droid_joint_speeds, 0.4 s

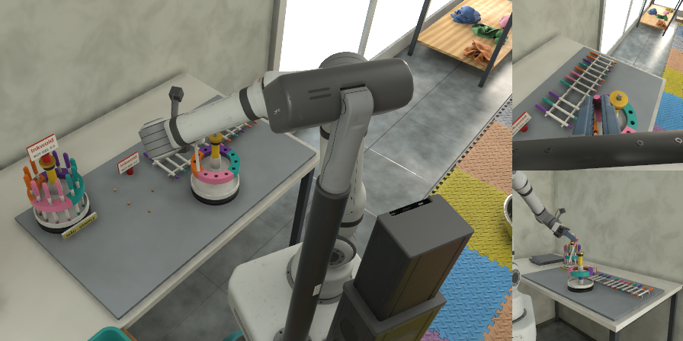R joints -58 1 122 -58 78 112, 404 198 259, 65 -53 -54, -55 -82 15, 9. Torso joints 341. Base. Camera -465 499 1033, 62 -35 -70, -43 -90 6

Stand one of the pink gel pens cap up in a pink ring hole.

[-0.22, -0.05, 0.31, -0.20, 0.47, 0.75, 0.94, 0.000, 0.000, 0.000, 0.000]
